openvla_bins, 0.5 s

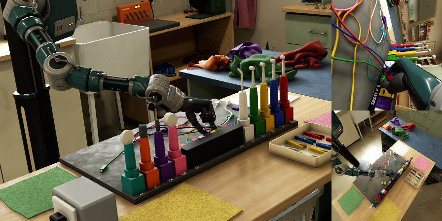R 143 67 1679, 51 86 -10, 73 -36 58, 2, tips 21 35 123, 16 60 125, 6 45 63, -10 43 56, -22 42 51. Base. Camera 710, -8 -94 -34

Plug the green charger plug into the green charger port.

118 125 139 128 128 128 0 126 126 130 127 129 129 128 128 128 128 128 128 128 128 128 128 128 127
